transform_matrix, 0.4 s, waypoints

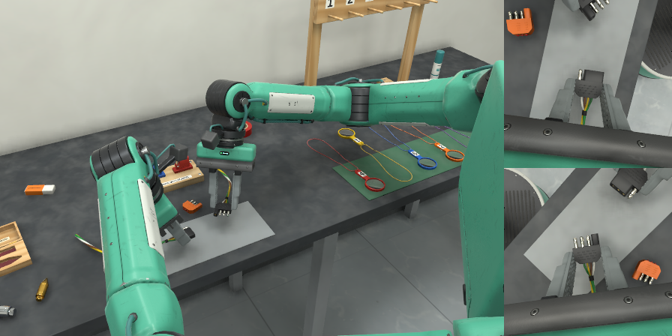R 559 -153 60, -6 37 -93, 99 15 0, 32. L 615 -52 53, -26 -30 -92, -76 65 0, 32. Camera 297 539 682, 23 -78 -59, -96 -29 1
right matrix: -0.137 0.989 -0.055 0.559 0.916 0.148 0.373 -0.153 0.377 0.001 -0.926 0.060; gripper: 0.032
left matrix: -0.598 -0.757 -0.262 0.615 -0.693 0.653 -0.304 -0.052 0.401 0.000 -0.916 0.053; gripper: 0.032

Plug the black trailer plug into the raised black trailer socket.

right matrix: 0.147 0.987 0.066 0.586 0.913 -0.161 0.375 -0.143 0.381 0.005 -0.925 0.092; gripper: 0.022
left matrix: -0.372 -0.914 -0.160 0.614 -0.835 0.405 -0.372 -0.052 0.405 -0.005 -0.914 0.086; gripper: 0.000
